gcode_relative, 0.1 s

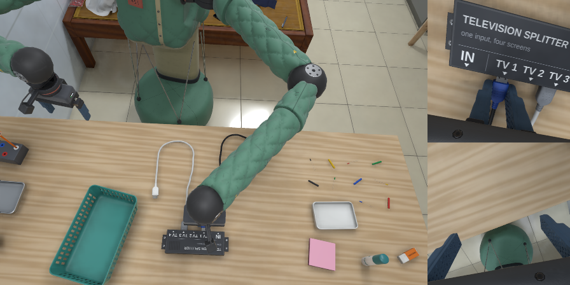R 689 -81 125, 0 0 -100, 0 -100 0, 110. L 911 405 16, 0 1 -100, 17 -98 -1, 19. Camera 1076 433 869, -46 -6 -89, -20 98 4

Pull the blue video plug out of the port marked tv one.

T1 G91 G1 X-0.3 Y-0.1 Z0.1
T2 G91 G1 X-3.9 Y-0.5 Z0.3 A0.0 B0.0 C0.0 S0.0
